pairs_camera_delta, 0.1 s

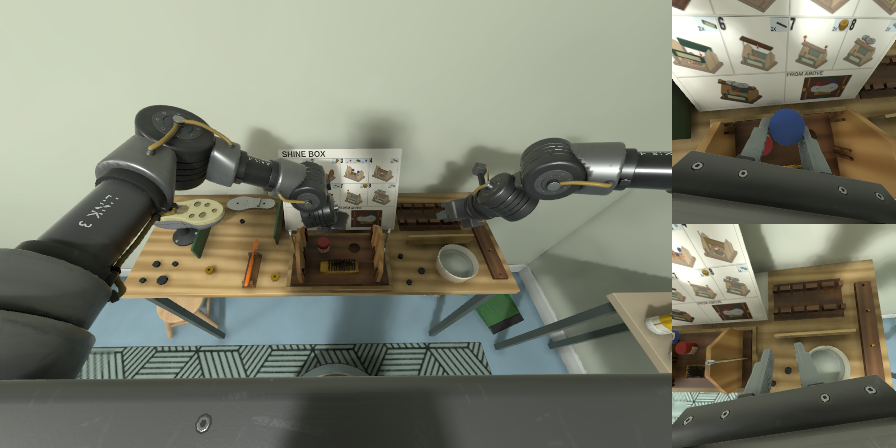R 309 -25 665, -9 13 99, 98 -14 11, 30. L -9 -9 764, 15 10 98, 96 24 -17, 39. Base. Camera 1563, 0 -60 -80

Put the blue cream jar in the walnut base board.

R: position x=+0 y=+0 z=+0 | L: position x=+39 y=+33 z=+22 rotation rx=+0.0 ry=+4.2 rz=+5.2 grip=-6 | base forward=+0 left=+0 turn_left=+0.0
